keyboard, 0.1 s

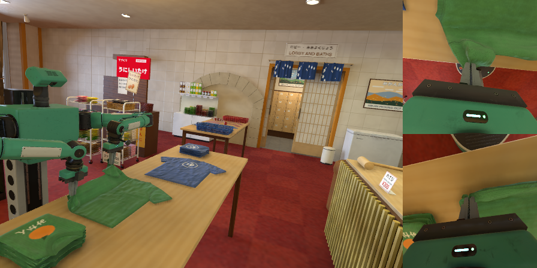R -543 524 944, -10 99 4, 36 0 93, 2. L -476 466 1226, -10 99 5, -42 0 -91, 3. Base. Camera 593, 2 20 98, 100 -10 0

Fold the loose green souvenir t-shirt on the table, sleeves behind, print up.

R> d7 r2 s3 i1 j3 x1 L> d14 r4 s6 i1 q1 j2 x2
